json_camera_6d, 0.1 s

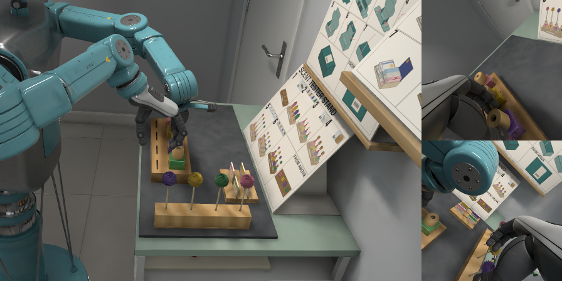R -117 0 941, -13 85 52, 99 6 14, 50, tips 15 14 125, 23 79 125, 7 79 126. L -96 -19 1198, -13 84 52, 12 54 -84, 35, tips 15 -22 124, 24 -71 125, 6 -71 125. Base. Camera 715, 13 -85 -52
{"right": {"position": [-0.117, 0.000, 0.941], "rotation": [-0.090, -0.529, 0.844, 0.988, 0.062, 0.143], "gripper": 0.050, "thumb": [0.015, 0.014, 0.125], "index": [0.023, 0.079, 0.125], "middle": [0.007, 0.079, 0.126]}, "left": {"position": [-0.096, -0.019, 1.198], "rotation": [0.984, 0.049, 0.173, 0.121, 0.536, -0.835], "gripper": 0.035, "thumb": [0.015, -0.022, 0.124], "index": [0.024, -0.071, 0.125], "middle": [0.006, -0.071, 0.125]}, "base": [0.000, 0.000, 0.000]}

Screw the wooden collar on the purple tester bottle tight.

{"right": {"position": [-0.117, 0.000, 0.941], "rotation": [-0.090, -0.529, 0.844, 0.988, 0.061, 0.143], "gripper": 0.050, "thumb": [0.015, 0.013, 0.125], "index": [0.023, 0.080, 0.125], "middle": [0.007, 0.079, 0.126]}, "left": {"position": [-0.096, -0.019, 1.198], "rotation": [0.985, 0.053, 0.166, 0.112, 0.536, -0.837], "gripper": 0.027, "thumb": [0.015, -0.028, 0.124], "index": [0.024, -0.066, 0.125], "middle": [0.006, -0.066, 0.125]}, "base": [0.000, 0.000, 0.000]}
